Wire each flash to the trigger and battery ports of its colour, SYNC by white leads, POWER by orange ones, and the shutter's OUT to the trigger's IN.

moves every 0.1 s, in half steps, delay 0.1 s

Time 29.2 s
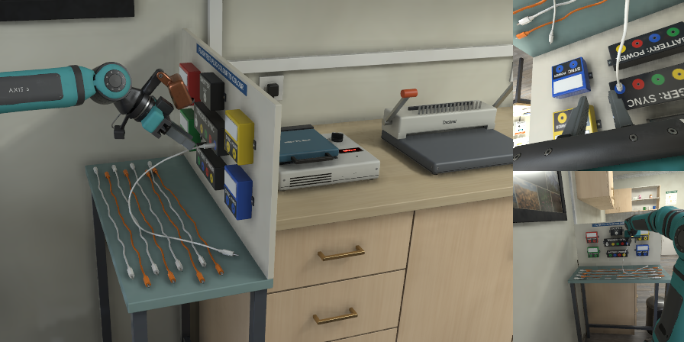C524 R471643606575564517479499598033

R509592422498522500500
R515598431498520502500
R521602440500520502500
R533606451500520500500
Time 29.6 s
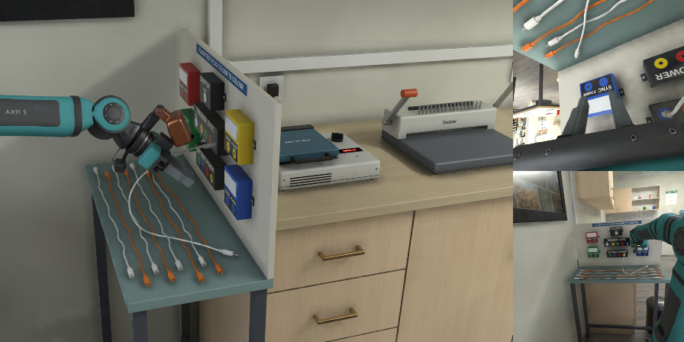C524 R474661592576564506492500600033

R540606462500520500500
R547602475500516500500
R546590484500512500500
R532556491
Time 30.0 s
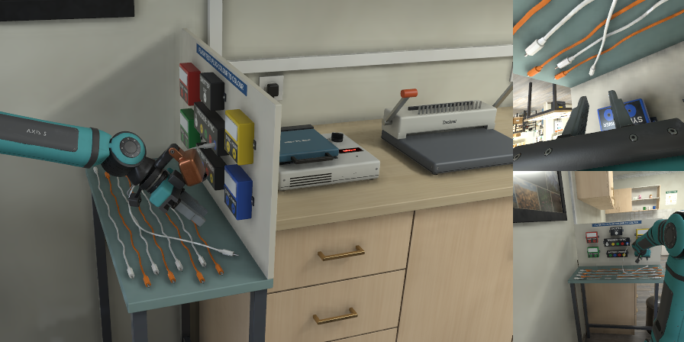C524 R483683585576565497505499600033

R512524495
hold
hold
hold
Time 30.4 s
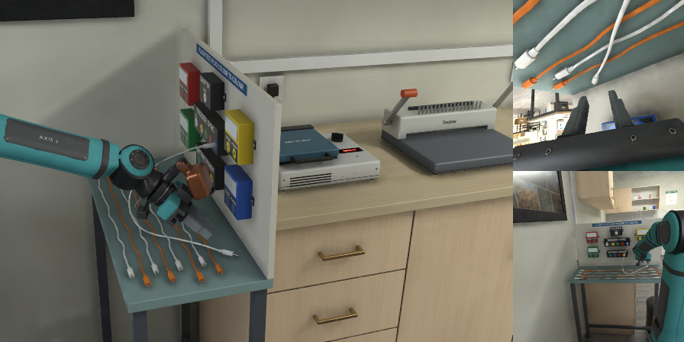C524 R485686585576564496506500600033

R500496500
hold
hold
R500496500
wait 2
